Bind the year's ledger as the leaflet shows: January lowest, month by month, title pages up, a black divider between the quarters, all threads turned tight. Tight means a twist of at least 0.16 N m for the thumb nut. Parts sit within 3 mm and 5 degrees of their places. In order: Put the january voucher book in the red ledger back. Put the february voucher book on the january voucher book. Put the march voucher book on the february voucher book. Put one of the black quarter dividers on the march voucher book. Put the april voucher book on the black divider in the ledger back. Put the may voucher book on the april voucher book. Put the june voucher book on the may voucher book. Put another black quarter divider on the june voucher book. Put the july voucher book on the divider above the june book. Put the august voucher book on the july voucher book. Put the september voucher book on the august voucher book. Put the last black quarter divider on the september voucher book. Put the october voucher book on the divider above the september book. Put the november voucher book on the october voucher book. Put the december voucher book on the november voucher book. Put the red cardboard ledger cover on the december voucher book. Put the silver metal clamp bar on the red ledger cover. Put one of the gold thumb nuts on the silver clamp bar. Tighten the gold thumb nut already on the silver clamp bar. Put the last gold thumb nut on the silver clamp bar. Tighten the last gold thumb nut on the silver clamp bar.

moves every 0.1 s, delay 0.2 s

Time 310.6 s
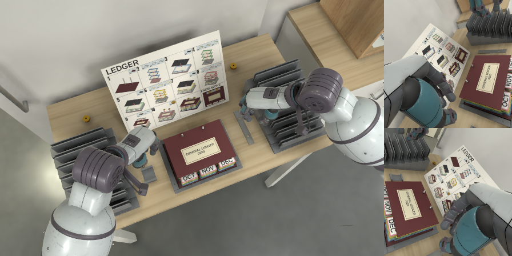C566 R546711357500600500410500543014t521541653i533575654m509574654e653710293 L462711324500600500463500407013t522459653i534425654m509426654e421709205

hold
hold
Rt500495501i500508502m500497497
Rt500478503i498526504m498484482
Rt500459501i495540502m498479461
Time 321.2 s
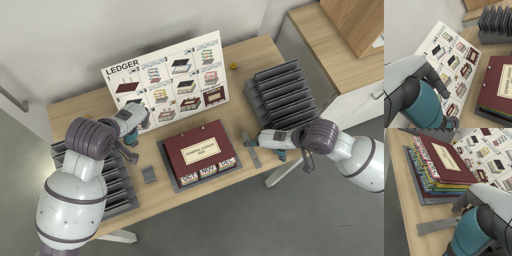C566 R563764345498600501408497539085t521486652i521629652m509554593e685730281 L456711341500600500463500407023t522472653i523412654m508445593e414709223

R501506497
R500505499
hold
hold
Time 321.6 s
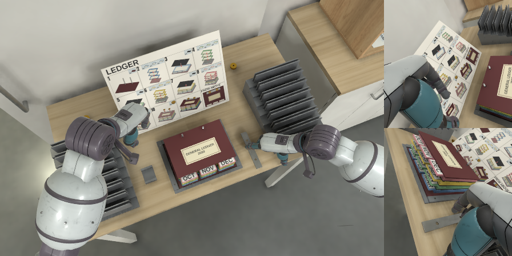C566 R564766343497600501409497542085t521486652i521629652m509554593e688730279 L456711341500600500463500407023t522472653i523412654m508445593e414709223

hold
R500500499
R499502499
R499503499500501499500
R499505499
R500505499
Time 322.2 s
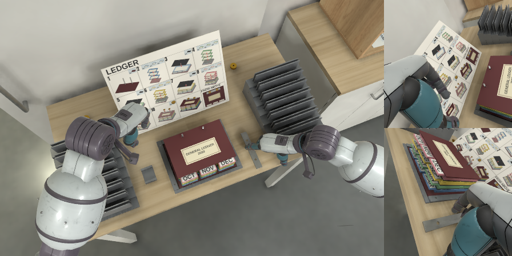C566 R564766342497600501409497542085t521486652i521629652m509554593e687730279 L456711341500600500463500407023t522472653i523412654m508445593e414709223

R500505500
hold
R500502500
R500502500
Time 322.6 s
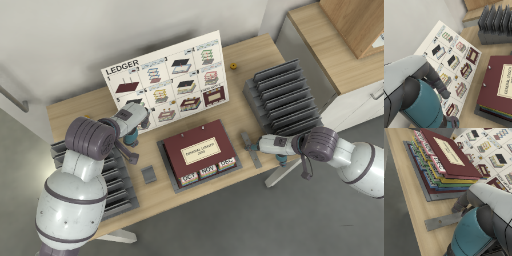C566 R564768342498600501410498543085t521486652i521629652m509554593e687731279 L456711341500600500463500407023t522472653i523412654m508445593e414709223

R500503500
R500502500
R500503499
hold
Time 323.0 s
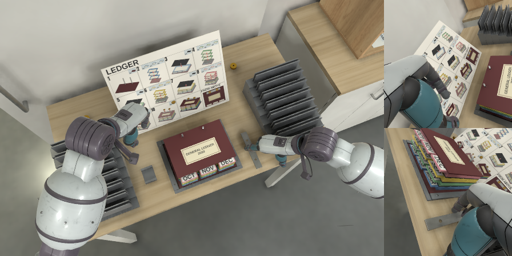C566 R564769342498600501410498543085t521486652i521629652m509554593e687731278 L456711341500600500463500407023t522472653i523412654m508445593e414709223

R500503500
R500503500
R500504500
R500499500
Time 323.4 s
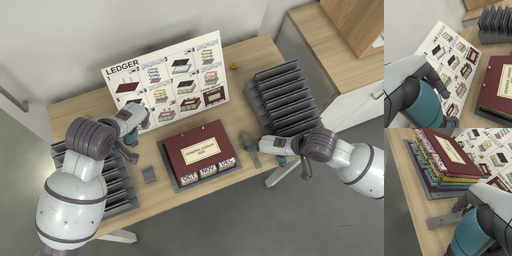C566 R564770342498600501410498543086t521486652i521630652m509554593e687731278 L456711341500600500463500407023t522472653i523412654m508445593e414709223

hold
Ri500498501
hold
hold
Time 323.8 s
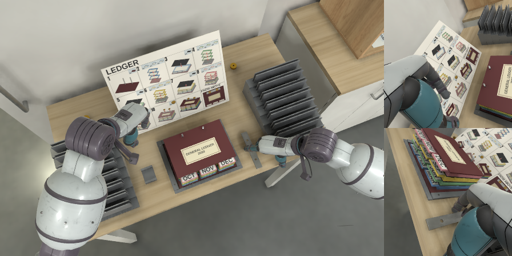C566 R564770342498600501410498543086t521486652i522630652m509554593e687731278 L456711342500600500463500407023t522472653i523412654m508445593e414709223

hold
R506500503
R512500505
R516500506
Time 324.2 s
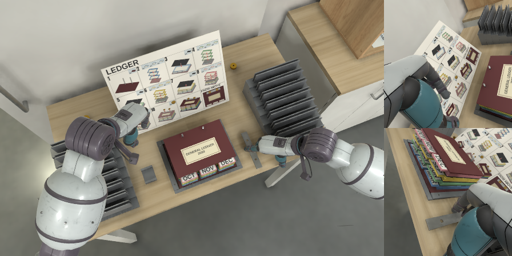C566 R564770342498600501410498543086t521486652i522630653m509554593e688731278 L456711341500600500463500407023t522472653i523412654m508445593e414709223

R515500504
R510500503
hold
hold
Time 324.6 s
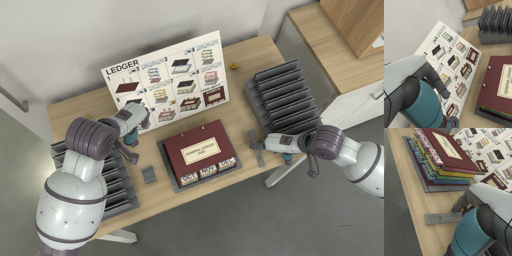C566 R570770344498600501410498543086t521486652i522630653m509554593e691729276 L456711341500600500463500407023t522472653i523412654m508445593e414709223

hold
R500498500t500502501
R500495500t500505501i500501500
R499493501500499500500t500508501
R499493501500498500500t500510501
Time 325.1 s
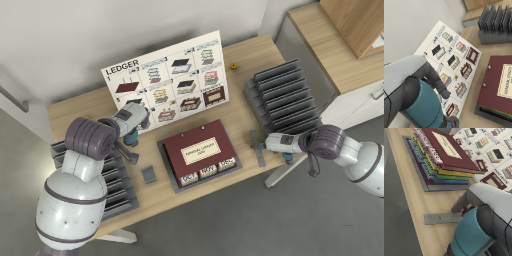C566 R570769344498600501410498543085t522487652i522629653m509554593e691728276 L456711342500600500463500407023t522472653i523412654m508445593e414709223

R498495501500497500500t500512501i500501500
R496496502500496499500
R495498503500495499500
R494500504500495500500
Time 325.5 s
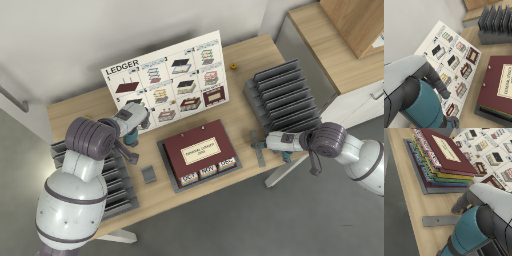C566 R570767345498600501409498540075t522496653i522629653m509554593e690728277 L456711341500600500463500407023t522472653i523412654m508445593e414709223

R494501503499494500500t500500498
R494501503499494500500t500504499
R494501504500494500500t500508499
R494501503500494500500t500509499
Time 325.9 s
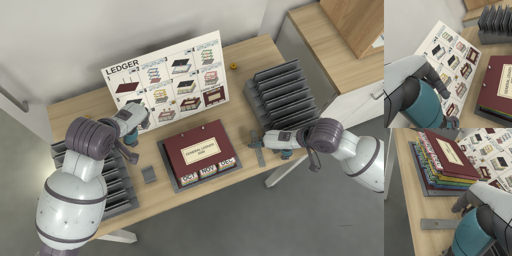C566 R567766346499600500406499533069t522503654i522630653m509554593e687729279 L456711342500600500463500407023t522472653i523412654m508445593e414709223

R495501504500494499500t500509493
R494501503500494499500t501511485
R494501503500494500500t502511481
R494501504500494500500t502506487
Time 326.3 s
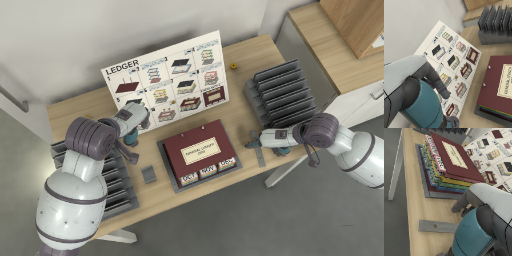C566 R565767348499600500403499524057t522515650i522630653m509554593e682731283 L456711341500600500463500407023t522472653i523412654m508445593e414709223

R494500504500494500500t501505493
R494501504500494500500t500506498
R494501503500494499500t500505499
R495501503500493499500
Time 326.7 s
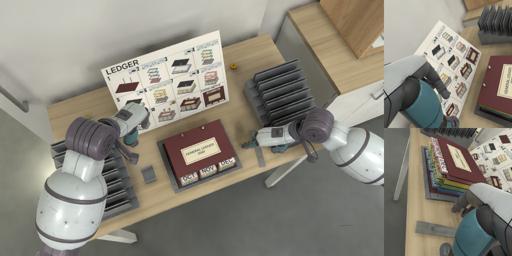C566 R562767349499600500401499515047t524525634i522630653m509554593e679732285 L456711341500600500463500407023t522472653i523412654m508445593e414709223

R494501504500493500500t500502499i500485504m500500499
R494501503500494500500t501510497i501471505m500500496
R494501503500494500500t500501500i500493501m500500501
R494501503500494500500i500501498m500500501
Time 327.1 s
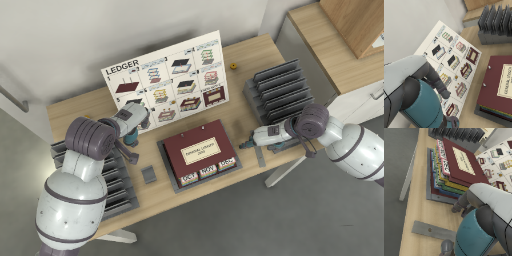C566 R560767350500600500400500507041t524529633i522627654m509554593e675733287 L456711341500600500463500407023t522472653i523412654m508445593e414709223

R495502503500495499500t499495502i499505498
R497503503500497499500i499495499
R498504502500498500500i500491500
R499505500t500496500i500490498
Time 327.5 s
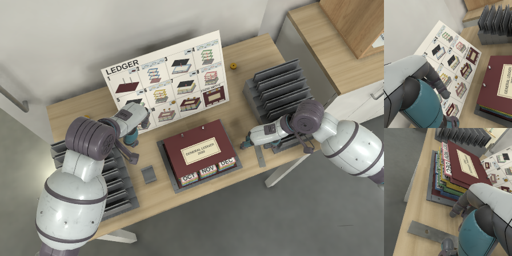C566 R558768352501600500400501498034t524530633i522615655m509554593e671734290 L456711341500600500463500407023t522472653i523412654m508445593e414709223

R500505500500499500500i501489493
R501506500i502488489
Rt500499500i503489485
R500502500i502491487
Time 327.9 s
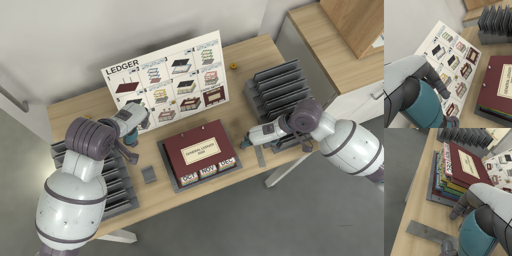C566 R557769352500600500400500496032t524527633i521605652m509554593e670735290 L456711341500600500463500407023t522472653i523412654m508445593e414709223

R499500500i502491492
Ri501496497
Ri500497499
Rt500501500i500498500
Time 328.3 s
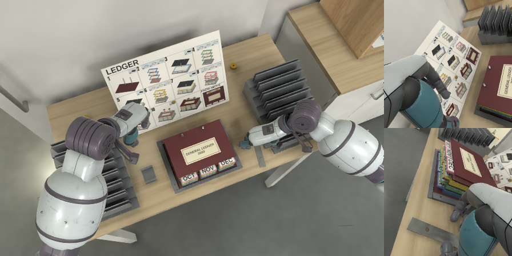C566 R557771352500600500400500496026t524527633i525591636m509554593e670735289 L456711342500600500463500407023t522472653i523412654m508445593e414709223

R501500500500501500500t500503500
R502501500500506500500t501508498i501493498m500500499
R503501500500510500500t501500500i500499500
R503502500500511500500t500500501i500501500m500500501
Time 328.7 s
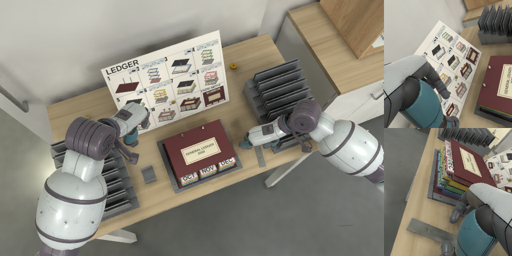C566 R557771352500600500400500498022t524528633i525587635m509554593e671735289 L456711342500600500463500407023t522472653i523412654m508445593e414709223

R503502500500510500500t500498501m500500501
R502504500e506497497
R500504500
R499503500
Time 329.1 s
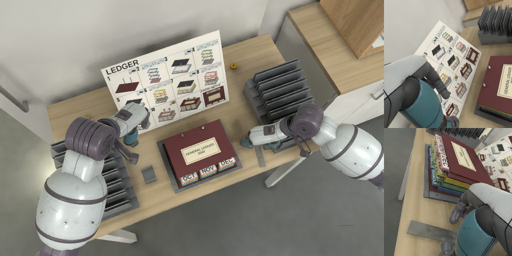C566 R559771352501600500401501512021t524530634i525587635m509554593e674735287 L456711341500600500463500407023t522472653i523412654m508445593e414709223

R500503499
R500502500
R500503500
R500503500
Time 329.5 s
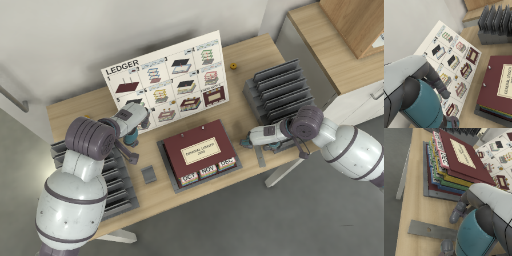C566 R558773352500600500401500512021t525530633i525587635m509554593e674735287 L456711342500600500463500407023t522472653i523412654m508445593e414709223

R500503500
R500502500
R500502500
R500503500
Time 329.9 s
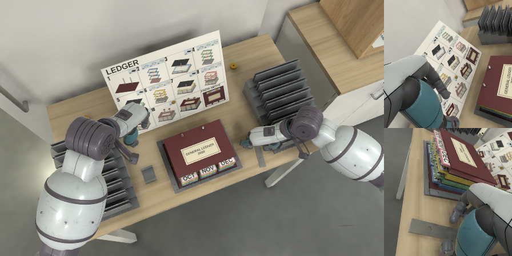C566 R558774352500600500401500512021t525530633i525587635m509554593e674735287 L456711341500600500463500407023t522472653i523412654m508445593e414709223

R500504500
R500500500
Ri500500501
Rt499501500
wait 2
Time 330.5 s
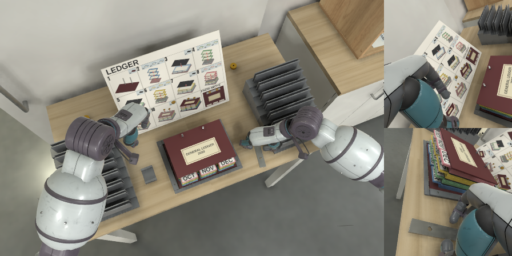C566 R558774352500600500401500512021t524529633i525587635m509554593e674735287 L456711342500600500463500407023t522472653i523412654m508445593e414709223

hold
Rt500503500i500497500
Rt500505500i500495500
hold
Ri500495500
Ri500495500
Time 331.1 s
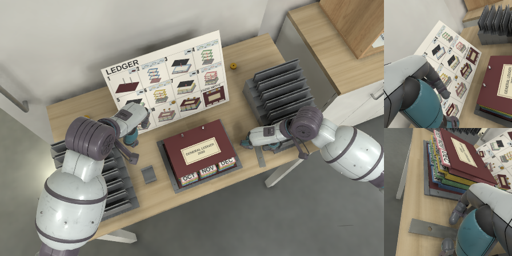C566 R558774352501600500401501512015t524533634i526582635m509554593e674735287 L456711341500600500463500407023t522472653i523412654m508445593e414709223

Rt500502500i500495500
Rt500502500i500495500
Rt500503500i500498500
Rt500500499i500498499
Rt501504497i501495497m500500497
